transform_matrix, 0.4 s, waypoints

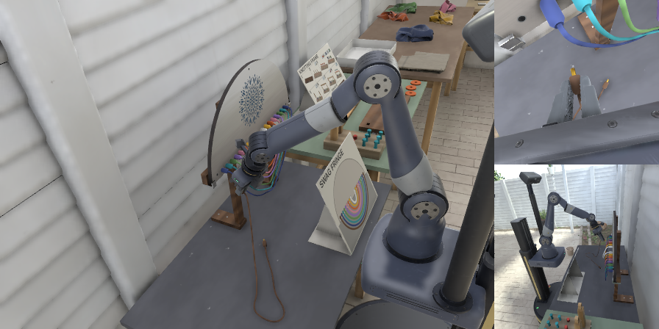R 563 98 290, 46 -11 -88, -24 -97 -1, 13. Base. Camera 28 868 1040, 45 -69 -57, -87 -48 -10
matrix: 0.855 -0.244 0.457 0.563 -0.219 -0.970 -0.108 0.098 0.469 -0.008 -0.883 0.290; gripper: 0.013
base: 0.000 0.000 0.000

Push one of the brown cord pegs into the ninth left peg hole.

matrix: 0.871 -0.043 0.490 0.592 -0.041 -0.999 -0.016 0.104 0.490 -0.006 -0.872 0.345; gripper: 0.000
